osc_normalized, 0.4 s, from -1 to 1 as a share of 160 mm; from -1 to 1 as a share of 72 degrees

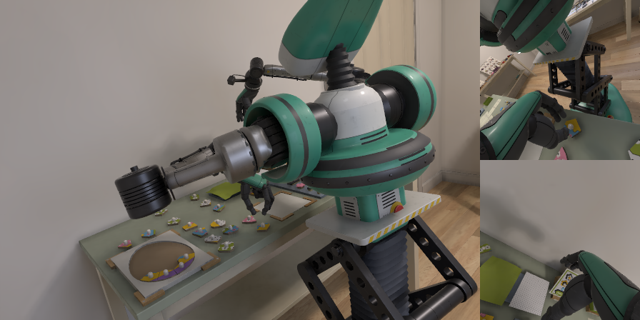R 604 -48 1122, 0 0 -100, 100 0 0, 96, tips 15 -12 123, 21 106 124, 4 106 125, -13 107 122, -28 104 102. L 254 164 916, -1 1 -100, 63 78 0, 16, tips 15 -31 124, 24 -63 125, 7 -62 125, -10 -40 66, -21 -39 60. Base. Camera -553 618 1354, 85 -44 -28, -50 -85 -17

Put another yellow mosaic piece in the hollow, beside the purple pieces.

[0.000, 0.000, 0.000, 0.000, 0.000, 0.000, -1.00, 0.000, 0.000, 0.000, 0.000, 0.000, 0.000, 0.000, 0.000, 0.000, 0.000, 0.000, 0.000, 0.000, 0.000, 0.000, -0.002, -0.010, -0.005, -0.002, 0.001, -0.008, 0.66, 0.000, 0.000, 0.000, 0.000, 0.000, 0.000, 0.000, 0.000, 0.000, 0.000, 0.000, 0.000, 0.000, 0.000, 0.000, 0.000, 0.000, 0.000]
